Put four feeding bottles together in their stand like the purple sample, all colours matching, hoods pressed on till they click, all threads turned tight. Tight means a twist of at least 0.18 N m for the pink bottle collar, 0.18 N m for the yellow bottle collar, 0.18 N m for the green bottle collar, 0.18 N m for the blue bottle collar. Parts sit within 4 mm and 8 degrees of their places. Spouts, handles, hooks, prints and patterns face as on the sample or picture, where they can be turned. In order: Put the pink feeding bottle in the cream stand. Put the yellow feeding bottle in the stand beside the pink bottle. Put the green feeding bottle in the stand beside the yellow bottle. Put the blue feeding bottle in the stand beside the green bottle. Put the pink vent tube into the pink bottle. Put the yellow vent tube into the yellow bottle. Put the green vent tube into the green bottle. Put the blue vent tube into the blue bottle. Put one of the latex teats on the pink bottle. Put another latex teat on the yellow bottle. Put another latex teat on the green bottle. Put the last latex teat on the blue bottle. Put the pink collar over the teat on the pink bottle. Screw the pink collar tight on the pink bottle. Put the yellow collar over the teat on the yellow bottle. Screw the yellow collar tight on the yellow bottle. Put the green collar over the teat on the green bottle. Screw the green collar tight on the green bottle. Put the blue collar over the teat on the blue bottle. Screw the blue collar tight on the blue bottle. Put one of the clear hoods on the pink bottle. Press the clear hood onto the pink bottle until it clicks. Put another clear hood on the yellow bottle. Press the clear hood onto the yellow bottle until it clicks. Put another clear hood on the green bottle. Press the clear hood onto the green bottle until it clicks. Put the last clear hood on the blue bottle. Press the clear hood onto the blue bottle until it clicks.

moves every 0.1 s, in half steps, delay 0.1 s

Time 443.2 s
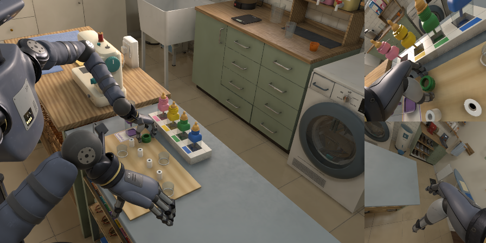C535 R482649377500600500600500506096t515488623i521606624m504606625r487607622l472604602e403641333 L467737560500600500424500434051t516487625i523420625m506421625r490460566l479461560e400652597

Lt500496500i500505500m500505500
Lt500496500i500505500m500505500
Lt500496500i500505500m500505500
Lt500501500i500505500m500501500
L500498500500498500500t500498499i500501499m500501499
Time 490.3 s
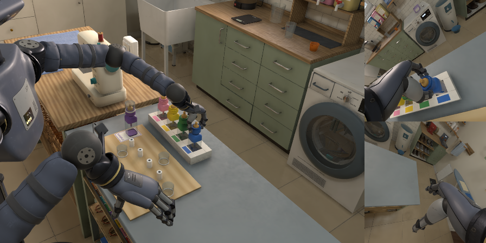C535 R482649377500600500600500506096t515488623i521606624m504606625r487607622l472604602e403641333 L521707540500600500417500444040t515481624i524426625m506426625r490459557l478459552e436643573

L500502500498588501500t501476494i499513498m500512497e472482535
L500502500498580501500t501473493i498515497m500513496l500499500
L501502502497570499500t502474493r499500499l500499499
L501502502498564501500t502476494i498513497m500512497
L501502502500562500500t501480496i499511498m500510498
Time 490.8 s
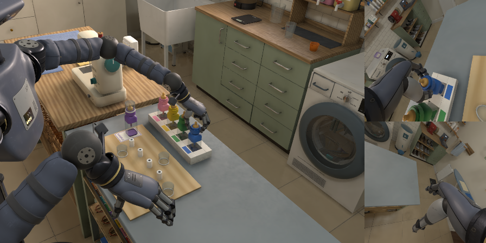C535 R482649377500600500600500506096t515488623i521606624m504606625r487607622l472604602e403641333 L521707540499600500404499528038t515479624i524426625m506427625r490457557l478458552e429640582

L503502501500564500500t501483496i499509498m500508498r500499499
L503502501500564500500t501486498i499508499m500507499
L500502500500564500500t501490498i499506499m500505499
L499502498500566500500t500496500i500502500m500502500
L500502500500566500500t499500500i500499500m500499500r500501500
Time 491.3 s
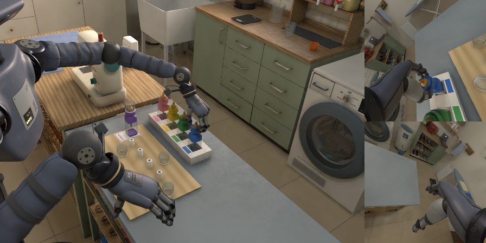C535 R482649377500600500600500506096t515488623i521606624m504606625r487607622l472604602e403641333 L521707540500600500432499573039t515480624i524426625m506427625r490457556l478458551e432645578

L500502500499544498500t500501500i500498500m500498500
L499502498500512500500t500502500i500497500m500497500
L498500501500478500500t500503500i500496500m500496500
L499498503500450500500t500506500i500495500m500494500r500501502l500501503
L499498503502436499500t500505500m500496500r500502506
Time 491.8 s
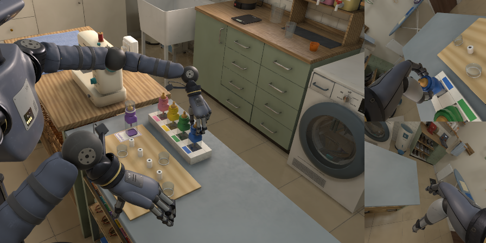C535 R483649377500600500600500506096t515488623i521606624m504606625r487607622l472604602e403641333 L521708540500600500451500587045t515483625i524423625m506423625r490458556l478458551e435647573

L500498500502434499500t500503500r500500505l501502506
L499498498500434500500r500501503
L499500498498434501500r500500502l500500503
L499498498497434499500r500500502l500500502
L500500500500434500500t500499500r500500502l500500502
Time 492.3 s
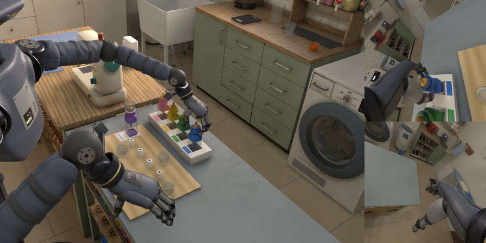C535 R482649377500600500600500506096t515488623i521606624m504606625r487607622l472604602e403641333 L521707540499600500410499543053t515488625i524419625m506419625r490459562l478460557e428642582

L501498502500430500500r500500502
L502498499500420500500r500500502
L502500499500412500500r500500502
L502500499500404500500
L502500499502396499500
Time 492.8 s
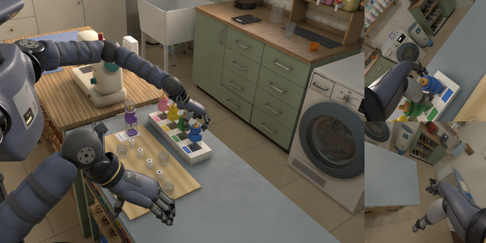C535 R482649377500600500600500506096t515488623i521606624m504606625r487607622l472604602e403641333 L521707540499600499404499473053t515487625i524419625m506419625r490459565l478461559e431643579

L502500499502390499500e555512420
L500500500501390502500
L500498500501392502500
L497502499501394502500t500498500i500502500m500502500
L497502497501408502500t500495500i500505500m500505500
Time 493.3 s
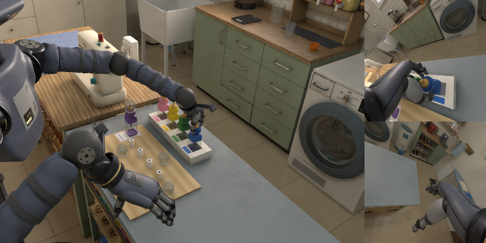C535 R482649377500600500600500506096t515488623i521606624m504606625r487607622l472604602e403641333 L522707540501600500472500404053t515487625i524419625m506419625r490459566l478460559e445647557

L497502497499428503500
L497500499500456500500t500495500i500505500m500505500
L498500501500484500500t500499500i500501500m500501500
Lt501488498i499506499m500506498r500500499l501500499
L500500500500500500500t502472493i498513497m500513496r500500497l501500498
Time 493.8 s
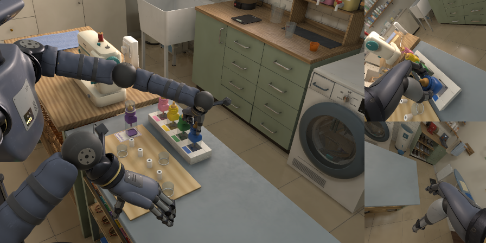C535 R482649377500600500600500506096t515488623i521606624m504606625r487607622l472604602e403641333 L521707540500600500528500404042t515482625i524425625m506425625r490459566l478460559e451647537

L500500500t504460486i498520495m500520493
Lt503466488i498518496m500518494r500500497l501500497
L500500500500520500500t503469490i498517496m499517495r500500497e495498533
L500502500500548500500t502475493i498514497m499514496l500500498
L499502503500574500500t501481495i499511498m500511497r500500497l500500498
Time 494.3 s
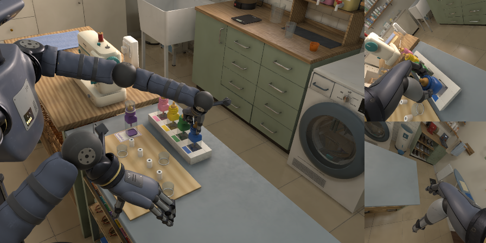C535 R483649377500600500600500506096t515488623i521606624m504606625r487607622l472604602e403641333 L521707540500600500522500402037t515479624i524427625m506426625r490459562l479460556e451647539

L499502503498596501500t500487497i499508499m501508498l500500498
L498502501498606501500t500491498i499505499m500506499r500499497l500499498e453488609
L497502499500608500500t499493499i499504499m500504499r500499497l500499498
L499502498500608500500t499493499
L500502500498608501500t499490499i500505500m500505499r499499499l500499499e447484577
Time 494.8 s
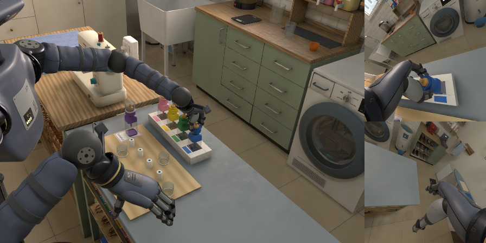C535 R482649377500600500600500506096t515488623i521606624m504606625r487607622l472604602e403641333 L521707540500600500438500421039t516480624i524426625m506426625r490459558l479460553e440646567

L498502501498602501500t500484497i500508499m500508498
L500502500497592499500t501478495i499510498m500511497r500499500
L500502500497584499500t501481495i499510498m500510497r500499499e477478531
L500502500500574500500t501483497i499508499m500509498l500500499
L501502502500566500500t500485497m500508498
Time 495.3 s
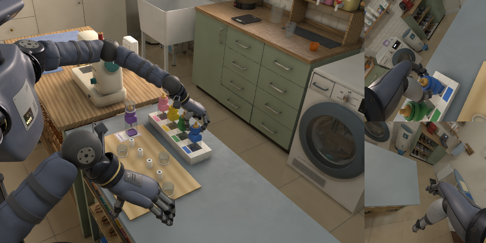C535 R482649377500600500600500506096t515488623i521606624m504606625r487607622l472604602e403641333 L521708540500600500400500502038t515480624i524427625m506426625r490458557l478459552e429641581

L503502501498564501500t500487498i499507499
L501502502498564501500t500488498i499506499m500506499
L500502500500564500500t500490498i499505499
L502502499500564500500t500491498i499504499m500505499
L500502500500564500500t500494499i500503499m500503499e525532462
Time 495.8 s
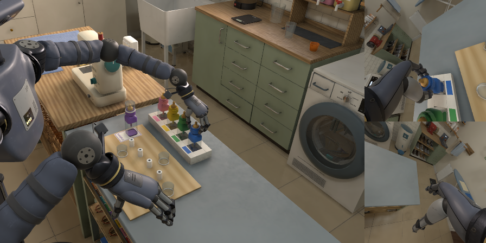C535 R482649377500600500600500506096t515488623i521606624m504606625r487607622l472604602e403641333 L521708540500600500420500560039t515480624i524427625m506426625r490457556l478459551e430643580

L500502500500566500500t500499500i500501500m500501500
L500502500500556500500t500501500i500499500m500499500
L499500498t500502500i500497500m500497500
L499500498502494499500t500503500i500496500m500496500
L501498502500464500500t500505500i500493500m500494500r500501501l500501501
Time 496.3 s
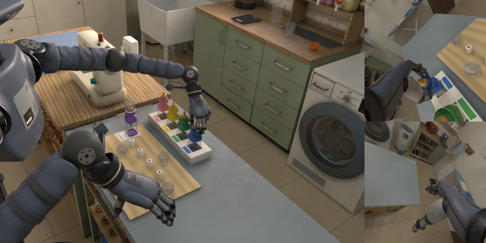C535 R483649377500600500600500506096t515488623i521606624m504606625r487607622l472604602e403641333 L521708540499600500457500591042t515483624i524426625m506425625r490457556l478459551e437648570

L500498504500442500500i500495500m500496500r500503503l501502503
L499500503502434499500r500502506l501502505
L497500499499434498500t500501500r500501504e475472538
L499498498499436498500r500500503
L499498498500434500500r500500502l500500502e489488514
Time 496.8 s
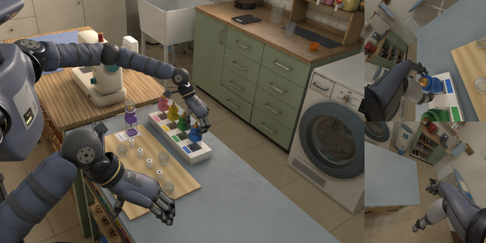C535 R482649377500600500600500506096t515488623i521606624m504606625r487607622l472604602e403641333 L521708540500600500419500559053t515487624i524419625m506419625r490460561l479461555e429645580

L499500498498434501500r500500502
L500500500498434501500r500500502l500500502
L503498501500426500500r500500502
L502498499502416499500r500500502l501500502
L502500499502406499500r500500502
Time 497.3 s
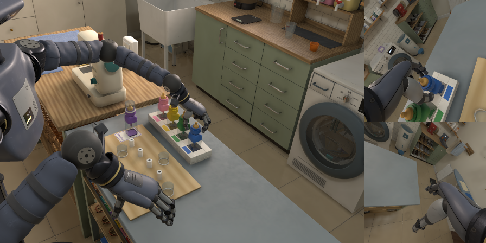C535 R482649377500600500600500506096t515488623i521606624m504606625r487607622l472604602e403641333 L521708540499600500400499498053t515488624i524419625m506419625r490460564l478461558e429643581

L502500499500398500500e547510443
L502500499500392500500
L502498499500390500500
L500500500501392502500
L498500501501394502500e551504395
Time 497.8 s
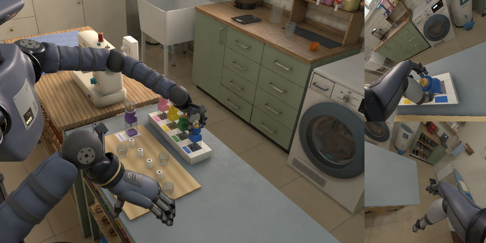C535 R482649377500600500600500506096t515488623i521606624m504606625r487607622l472604602e403641333 L521707540501600499445500417053t515488624i524419625m506419625r490460566l479461559e441648565

L497502499501400502500t500495500i500505500m500505500
L499500498501418502500
L497500497501440502500t500495500i500505500m500505500
L497500499500470500500t500496500i500505500m500504500
L498500501500492500500t500499500i500501500m500501500
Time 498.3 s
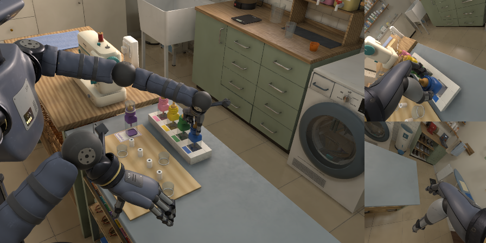C535 R483649377500600500600500506096t515488623i521606624m504606625r487607622l472604602e403641333 L521707540500600500524500403044t515483624i524424625m506424625r490460566l479461559e451648538

Lt501489498i499506499m500505498r500500499l500500499
Lt502473493i498513497m500512496r500500497l500500498
Lt504460486i498520495m500519493l501500497
Lt503464488i498518496m500517495r500500497
L500500500500508500500t503468490r500500497l501499497
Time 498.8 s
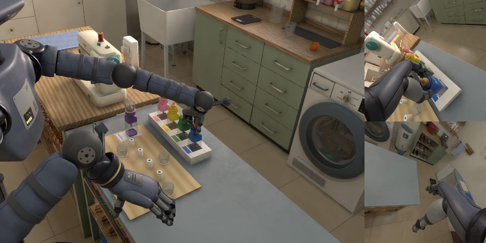C535 R482649377500600500600500506096t515488623i521606624m504606625r487607622l472604602e403641333 L521708540500600500528500404037t515479624i524426625m506427624r490460563l479461558e451647536

L500502500500534500500t502472492i498515497m499514496
L499502503500562500500t502479495i499511498m499511497r500500497l500500498
L499502503498586501500t501485497i499508499m500507498r500500497l500500498e467500605
L498502501498602501500t501490498i499506499m500505499l500500498
L498502501500608500500t500493499i499504499m500504499r500499498l500499498
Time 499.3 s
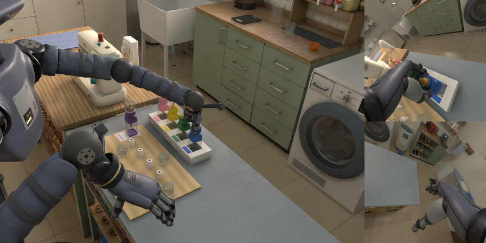C535 R482649377500600500600500506096t515488623i521606624m504606625r487607622l472604602e403641333 L521708540500600500485500401038t515480624i524426625m506427625r490460559l479460554e447648552

L500504500500608500500t500495500m500503500e450488591
L499502498498608501500t500493499l500499499
L499502498498606501500t500487498i500507499m500505499r499498499
L500504500499598498500t501483496i499509499m500508498l500499499e460486551
L500504500498590501500e473474537
